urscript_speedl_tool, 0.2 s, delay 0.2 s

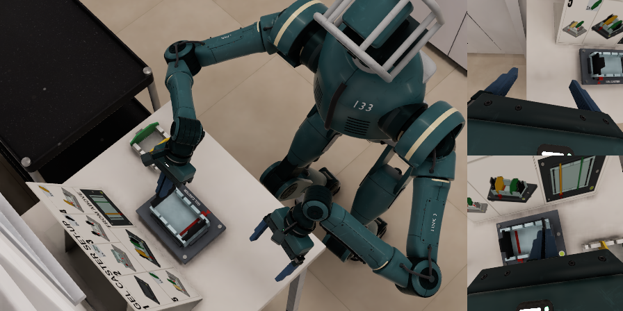R -231 1540 677, -37 86 -34, -68 0 73, 4. L 32 1498 487, -50 81 -30, -51 1 86, 104. Base. Camera 1649, -3 89 45, 100 3 0

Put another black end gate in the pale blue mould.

speedl(in_tool([-0.026, 0.000, 0.045, 0.00, 0.03, 0.00]), a=5) # right
rq_move(255) # right
speedl(in_tool([0.000, 0.000, 0.000, 0.00, 0.00, 0.00]), a=5) # left
rq_move(15) # left
set_base([0.000, 0.000, 0.00])
